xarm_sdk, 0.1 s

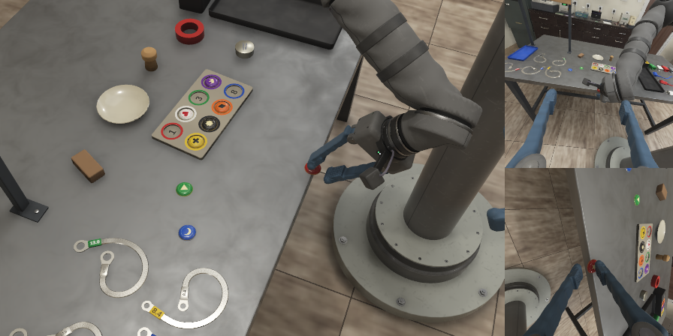R 470 -64 12, 30 -53 -79, 38 -69 61, 26. L 430 184 232, 41 -79 -46, -88 -47 1, 124. Camera 920 271 776, -37 -44 -82, -77 63 1
right.set_servo_cartesian([470.1, -63.9, 11.6, 142.6, -0.1, 29.0])
right.set_gripper_position(178)
left.set_servo_cartesian([429.7, 184.1, 232.1, 179.3, -62.6, -61.6])
left.set_gripper_position(850)

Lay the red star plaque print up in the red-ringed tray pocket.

right.set_servo_cartesian([469.8, -62.9, 8.7, 129.2, -0.1, 29.0])
left.set_servo_cartesian([429.7, 184.1, 232.2, 179.3, -62.7, -61.6])
